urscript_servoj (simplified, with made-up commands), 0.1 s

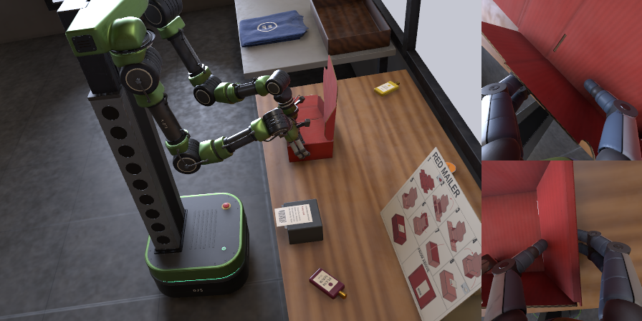R joints -3 3 110 41 -88 90, 558 -127 45, 41 3 -91, 3 -100 -2, 41, tips 0 -30 144, 12 27 146, -12 29 146. L joints -28 14 99 0 -95 150, 500 47 37, -11 41 -90, 55 -73 -40, 71, tips 0 44 146, 12 -44 147, -12 -44 146. Torso joints 558. Base. Camera 518 -1466 1235, -11 74 -67, 99 2 -15
right: servoj([-0.0439, 0.0588, 1.9131, 0.7082, -1.5391, 1.5762])
right: rq_move(172)
right: set_thumb([0.000, -0.030, 0.144])
right: set_index([0.012, 0.027, 0.146])
right: set_middle([-0.012, 0.029, 0.146])
left: servoj([-0.4875, 0.2524, 1.7241, 0.0068, -1.6585, 2.6180])
left: rq_move(111)
left: set_thumb([0.000, 0.044, 0.146])
left: set_index([0.012, -0.044, 0.147])
left: set_middle([-0.012, -0.044, 0.146])
set_torso([0.558])
set_base([0.000, 0.000, 0.0000])

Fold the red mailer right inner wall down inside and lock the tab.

right: servoj([-0.0567, 0.0477, 1.9122, 0.6663, -1.5100, 1.5702])
right: rq_move(184)
right: set_thumb([0.000, -0.026, 0.144])
right: set_index([0.012, 0.025, 0.146])
right: set_middle([-0.012, 0.026, 0.146])
left: servoj([-0.4917, 0.2593, 1.6827, -0.0062, -1.6534, 2.6175])
left: rq_move(59)
left: set_thumb([0.000, 0.069, 0.143])
left: set_middle([-0.012, -0.044, 0.147])
set_torso([0.557])
set_base([0.000, 0.000, -0.0002])
